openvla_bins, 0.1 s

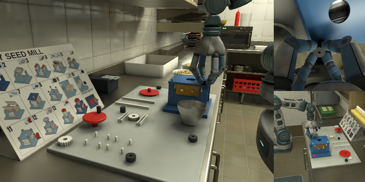R 257 -41 801, 0 95 30, 99 -3 12, 19, tips 0 -19 156, 19 0 157, 0 19 157, -19 0 156. Base. Camera 1199, 1 -95 -30

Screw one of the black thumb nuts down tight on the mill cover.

128 128 128 128 128 128 8 128 128 128 128 128 128 128 128 128 128 128 128 128 128 128
